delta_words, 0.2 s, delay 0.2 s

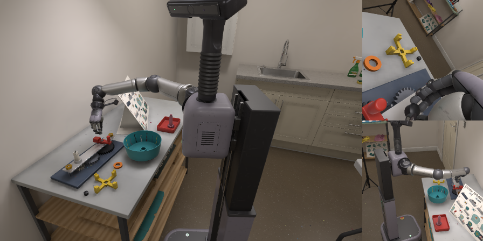R -399 543 872, 0 100 0, -1 0 -100, 10, tips 12 27 104, 20 50 105, 5 50 105, -8 36 47. Base. Camera 688, 2 47 88, 100 -3 0

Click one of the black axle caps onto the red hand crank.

R left 9 down 27 away 19 tipaway 0 close 10t502513496i498493498m500494497r500500500 B500500500
